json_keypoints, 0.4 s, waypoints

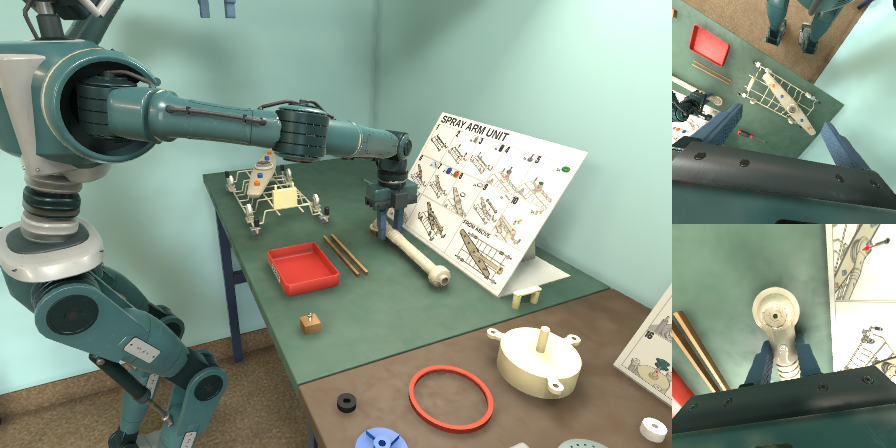R 557 -389 23, 1 -1 -100, 96 -28 1, 30. L 351 -27 493, 0 2 -100, -1 100 2, 110. Base. Camera -128 -1009 466, 58 70 -42, 77 -64 0
{"right": {"points": [556.4, -388.2, 142.7, 533.1, -381.8, 22.5, 581.4, -395.9, 22.9]}, "left": {"points": [351.4, -28.7, 612.8, 350.0, 38.3, 494.0, 351.7, -91.6, 491.8]}, "base": [0.0, 0.0, 0.000]}

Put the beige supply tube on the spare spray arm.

{"right": {"points": [556.9, -388.0, 145.4, 548.1, -385.7, 25.3, 567.6, -391.4, 25.5]}, "left": {"points": [351.5, -28.7, 612.8, 350.1, 38.3, 494.0, 351.8, -91.6, 491.8]}, "base": [0.1, 0.0, 0.000]}
